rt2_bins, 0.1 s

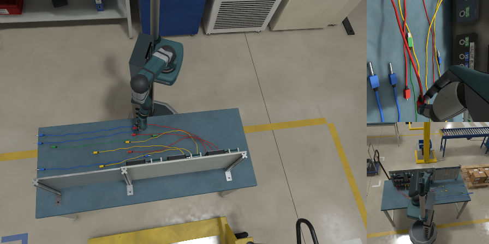R -50 -347 985, -61 -13 -78, 60 -72 -35, 0, tips 14 37 124, 16 58 126, 6 45 63. Base. Camera 219 -981 2802, 2 38 -92, 97 21 11

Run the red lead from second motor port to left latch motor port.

0 138 128 144 142 126 137 255 128 128 128 128 128 128 128 128 128 128 128 128
